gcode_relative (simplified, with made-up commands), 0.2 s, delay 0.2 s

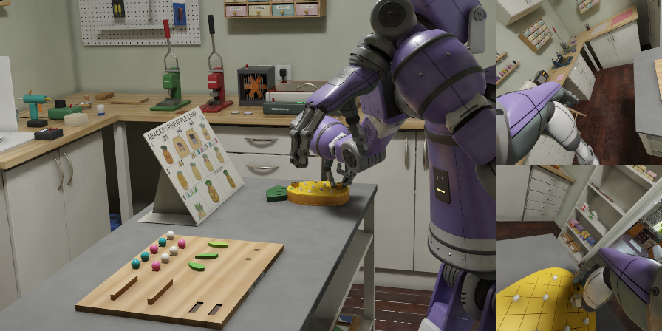R -93 -699 914, 0 0 -100, -97 25 0, 18, tips 14 30 124, 24 62 125, 6 63 126, -10 43 56. L 427 234 1281, 0 0 -100, -100 0 0, 96, tips 15 12 123, 21 -106 124, 4 -106 125, -13 -107 122. Base. Camera 954 1235 1569, -35 -90 -26, -93 37 -4

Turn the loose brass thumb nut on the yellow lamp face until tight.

T1 G91 G1 X-0.5 Y-0.5 Z0.0 A0.2 B0.0 C24.9 S25.5
T1 M100 (thumb) 0.3 -4.0 0.3
T1 M100 (index) 0.1 3.0 0.2
T1 M100 (middle) 0.2 3.9 -0.3
